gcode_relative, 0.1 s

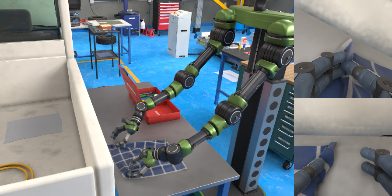R 853 -48 849, 81 -1 -59, 5 -100 8, 51, tips 0 -35 145, 12 33 146, -12 33 146. L 852 231 844, 80 -1 -60, 22 -93 30, 0, tips 0 7 145, 12 -3 146, -12 -3 146. Base. Camera 1128 1124 1703, -33 -84 -44, -93 36 2

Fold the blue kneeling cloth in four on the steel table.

T1 G91 G1 X0.4 Y-1.4 Z9.9 A-1.7 B-1.1 C0.5 S50.8
